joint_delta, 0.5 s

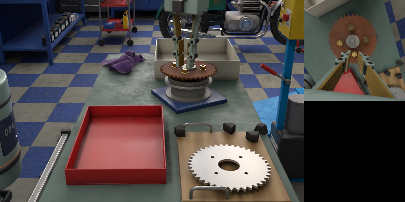R joints -14 32 113 0 35 137, 696 167 158, 0 0 -100, 84 -54 0, 26. Torso joints 158. Camera 635 -1069 561, -4 91 -41, 100 4 -1

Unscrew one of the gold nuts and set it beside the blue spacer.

R500508504500487502500
